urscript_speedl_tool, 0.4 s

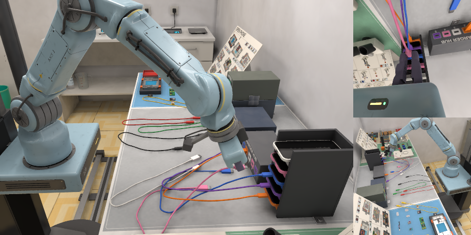R 143 398 503, 42 91 2, -6 0 100, 10. Base. Camera 532, 0 48 87, 100 0 0

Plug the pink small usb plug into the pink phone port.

speedl(in_tool([-0.080, 0.005, 0.006, 0.01, -0.01, 0.02]), a=5)
rq_move(255)
set_base([0.000, 0.000, 0.000])
